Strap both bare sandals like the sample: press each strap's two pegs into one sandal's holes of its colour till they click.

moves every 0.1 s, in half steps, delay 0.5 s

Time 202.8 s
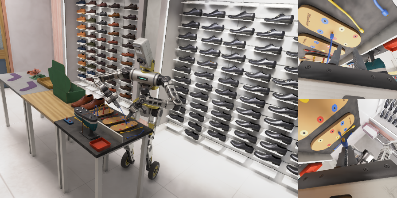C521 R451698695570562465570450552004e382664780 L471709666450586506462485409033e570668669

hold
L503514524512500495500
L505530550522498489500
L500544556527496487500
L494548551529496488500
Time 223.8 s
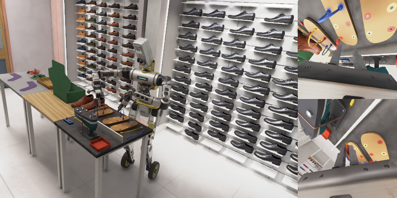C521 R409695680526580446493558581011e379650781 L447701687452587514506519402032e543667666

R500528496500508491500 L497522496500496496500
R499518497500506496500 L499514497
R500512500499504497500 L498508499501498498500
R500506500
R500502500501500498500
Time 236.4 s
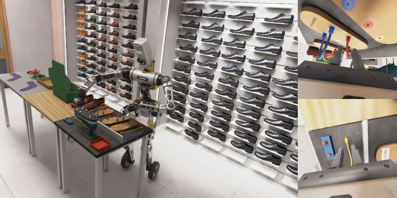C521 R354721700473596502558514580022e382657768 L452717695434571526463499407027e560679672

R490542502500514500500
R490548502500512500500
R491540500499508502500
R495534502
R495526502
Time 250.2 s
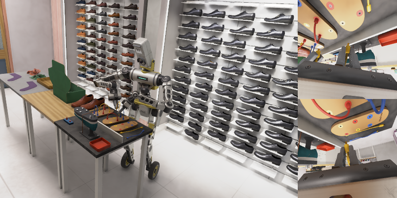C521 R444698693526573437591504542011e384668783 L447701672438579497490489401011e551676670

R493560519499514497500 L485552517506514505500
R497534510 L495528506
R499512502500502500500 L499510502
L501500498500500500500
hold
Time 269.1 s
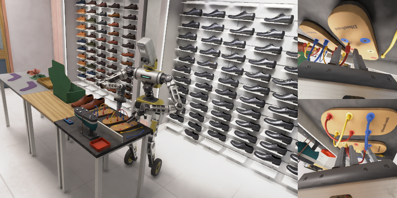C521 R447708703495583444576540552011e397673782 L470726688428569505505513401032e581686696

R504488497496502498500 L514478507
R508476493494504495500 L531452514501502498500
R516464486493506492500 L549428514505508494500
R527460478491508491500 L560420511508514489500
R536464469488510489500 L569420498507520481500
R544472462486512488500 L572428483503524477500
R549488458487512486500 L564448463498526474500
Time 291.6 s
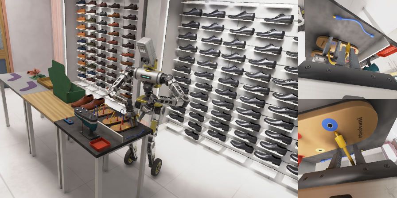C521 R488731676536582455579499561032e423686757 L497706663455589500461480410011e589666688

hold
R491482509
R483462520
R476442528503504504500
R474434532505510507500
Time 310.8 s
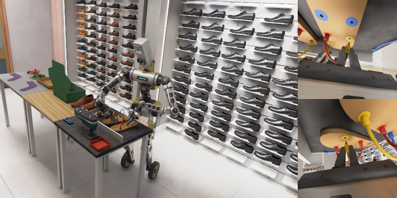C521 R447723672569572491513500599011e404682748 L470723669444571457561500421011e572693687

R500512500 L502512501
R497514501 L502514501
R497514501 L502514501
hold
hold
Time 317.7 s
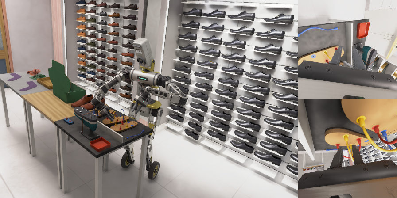C521 R441718672570571493512498599026e401678749 L485685646454581462425442467029e581654668

L509534478481528484500
L508538480481528484500
L506540480482530482500
L505544482481530481500
L507546483480528483500
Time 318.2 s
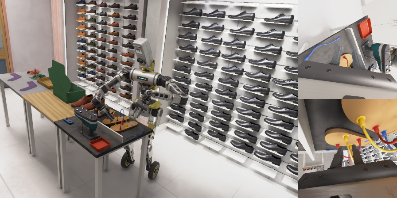C521 R441718672570571493512498599026e401678749 L487692640457581460412453499029e582654669

L507550483481528484500
L507554483481530484500
L505558487480530483500
L506560489480528483500
L504560488481528484500
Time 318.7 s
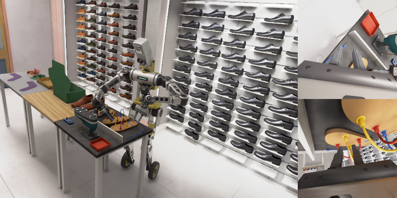C521 R441718672570571493512498599026e401678749 L489702634459581457409470530029e582656669

L503556490485526485500
L503536495491514491500
L501512498496504495500
hold
L500500500500500500500
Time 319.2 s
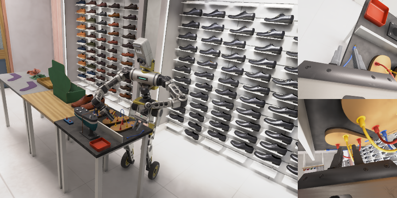C521 R441718672570571493512498599026e401678749 L490717630460579454418492557029e581660670

hold
L496500503500500500495e497494496
L479498518
L457498532499498502500
L445518528501498503500
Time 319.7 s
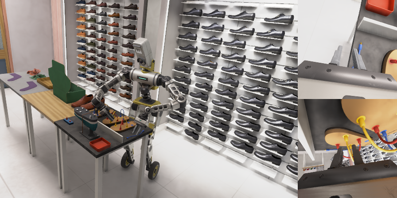C521 R441718672570571493512498599026e401678749 L490724629460579453424500565029e580661670

R500500500 L445540514
L460546499499500502500
L475538492
L486528488
L490522493
L496512495
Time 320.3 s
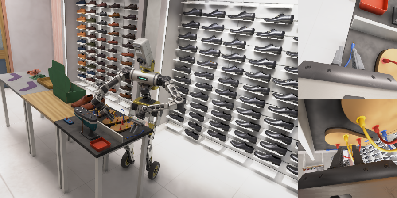C521 R441718672570571493512498599026e401678749 L481726634460579453423500564024e571666668

hold
hold
hold
L500500500500500500475
hold
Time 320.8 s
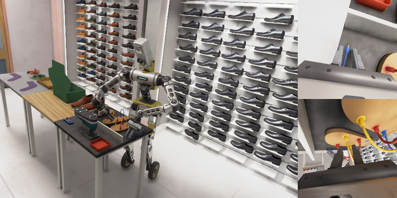C521 R441718672570571493512498599026e401678749 L476735633460578452423499564024e566669668

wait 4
R505484503504508502507 L502478501
R512470504505514503500 L503456504502500501500
R519458507507520504500 L505438507511496501500
R525456508509526505500 L510434512521494504500
R528456510511528506500 L511434514529492506500
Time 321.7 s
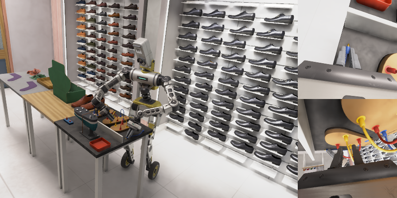C521 R441718672570571493512498599026e401678749 L476735632459578452423499564011e566669668

R532460512512528504500 L513444518532490508500
R536464512512526504500e486486509 L515452519534488509500
R538470513511526506500 L517458520534488509500
R542474515511528506500 L516462522534486509500
R544480516511528506500 L515468523534486509500
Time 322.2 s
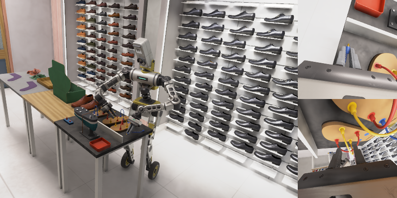C521 R445709674566574485529493595033e397677753 L477721634459581459422491561011e570662666

R543484518511528506500 L517474524532484508500
R545488517509528505500 L518480525531484509500
R548492516510528503500 L518486525531482509500
R548498516512526504500 L519490524531482509500
R545504517511526506500 L518494523531482509500
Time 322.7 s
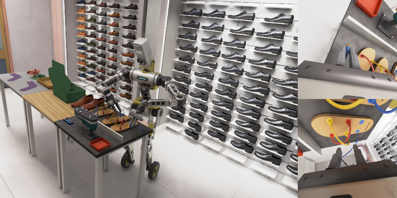C521 R455700678557579477552486584033e395674754 L481709640456587480417468546011e576656667

R547508518511528506500 L518498523530480511500
R547512518511528506500 L515502523528478510500
R545516517511528506500 L516504522528478510500
R541522517511528506500 L515506519529478509500
R539526516512526504500 L515510519528478508500
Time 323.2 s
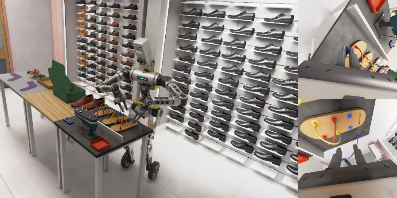C521 R467698682547584472572482567033e398675750 L486705646450587498415451520011e583656669

R538532513512526504500 L511512517523480508500
R536536512511528506500 L509514514520480508500
R532542512511528506500 L508512511519482507500
R528544512511526506500 L507510508518484505500
R522540509509522505500 L503510506514488503500
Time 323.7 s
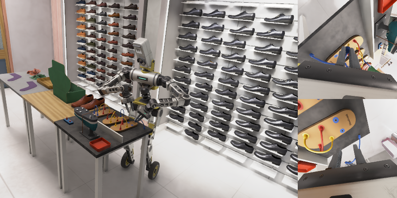C521 R479702687535589469587481545033e406678743 L490706652441580510419442489011e590657674

R515534506507518504500 L503510504510490503500
R510524503504512502500 L503508504507492504500
R505514503502508501500 L501504503505494503500
R502508501
L500502500
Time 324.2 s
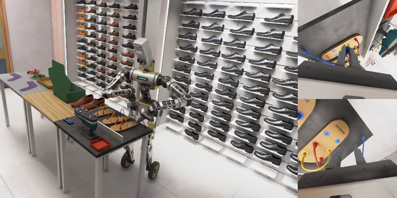C521 R488713690523593471596482520033e416684739 L492709655435575513426442465011e594658677

R500500500
hold
hold
hold
hold
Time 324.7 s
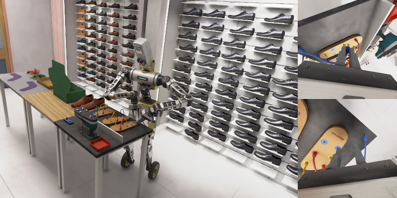C521 R490718690519594472598483511033e418686739 L493710656433573513430442459011e595659677

R498498499
hold
hold
hold
R534510491512500495500
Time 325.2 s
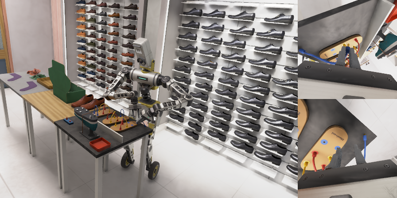C521 R490718690519594472598483512033e418686739 L493711656433573513430442459011e595659677

R567522480522500489500
R580534476528500485500
R575544478529502483500
R559546486523502485500
R541546490516500490500
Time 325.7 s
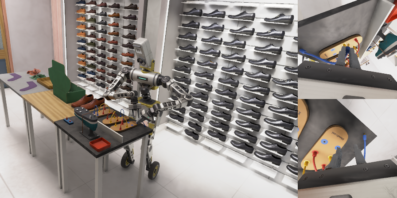C521 R490718690520594472598483511033e420686738 L493711656433573513430442459011e595659677

R525538495507500495500
R514528498
R505514498
hold
R500500500
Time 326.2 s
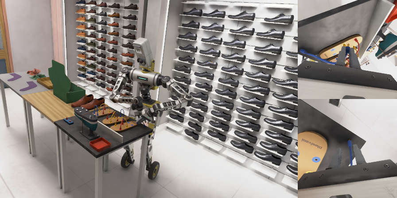C521 R508728685531595495595469505033e436689732 L493711656433573513429442459011e595659677

hold
R499500502500500500467
hold
hold
hold
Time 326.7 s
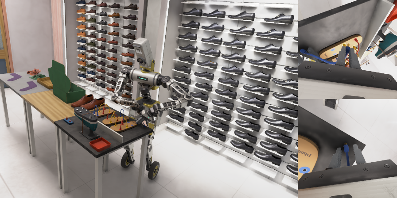C521 R511733685533594496594467504033e438690733 L493711656433573513430442459011e595659677

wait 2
R493476501494490499500 L497498505507494499500
R484450501488478498500e469480491 L496498512517488498500
R474438502482472500500 L493498519522486498500
R468440506482470500500 L491500522522486498500e496496495
R462446507482468500500 L489500526522486496500
R458456507482468500500 L487500529524484497500
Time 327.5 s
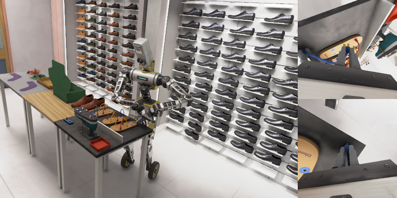C521 R511732685533594496594467505011e437690733 L493711656433573513430442458011e595659677

R455466508480468499500 L485504533524484497500
R453472507480468499500 L485506533523484499500
R451482508480470499500 L484506535522486498500
R451490508480470499500 L486508536522486498500
R451498508480468499500 L486512536524484497500
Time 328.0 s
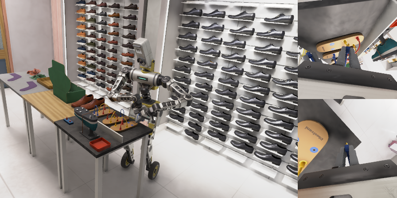C521 R503717686535593490589470535011e425684733 L490710661432571518435454439011e594659677

R451504508482468500500 L485514533524484497500
R452514509482468500500 L486518531522484498500
R455522508480468499500 L486522531522486498500
R460528508480468499500 L489526530523486499500
R463534506480470499500 L490528524523484499500
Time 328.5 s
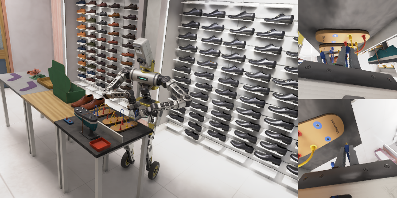C521 R490712688540590484574478564011e411682740 L486712671431568524444470422011e593661676

R470540505482470500500 L492530520522484498500
R478540504484472501500 L493530517520486497500
R487526502489484499500 L497520510
hold
L500500500500500500500
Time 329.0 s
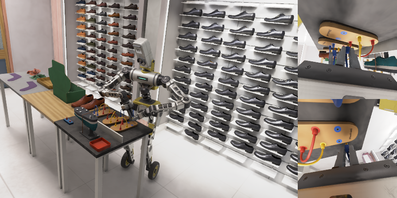C521 R478717690546587481551491585011e401682752 L483718679429564528456490411011e591665677

hold
hold
hold
R501506498499498502500 L498508499501500498500
R501512498 L498516499
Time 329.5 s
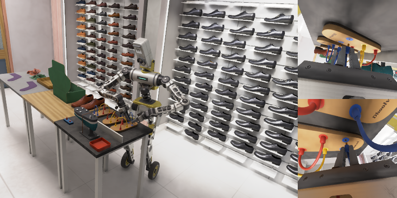C521 R474724691550584480538500593011e399683757 L482723681427562529463500407011e590668677

R500514500501500503500 L500518500501500498500
R500514500 L502514501
R500514500 L500512500
R498512499 L500512500
R497512501 L501512498
R497516501 L503516499
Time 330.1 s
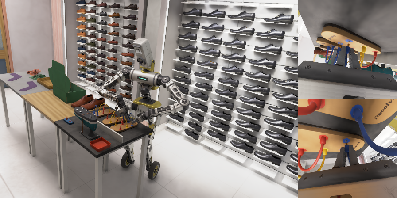C521 R474725691549585480537500593011e400683756 L482725681428563529463501407011e589669677

hold
hold
hold
R498518499 L500518500e494498495
R497526501 L503524499500500496500e493502496
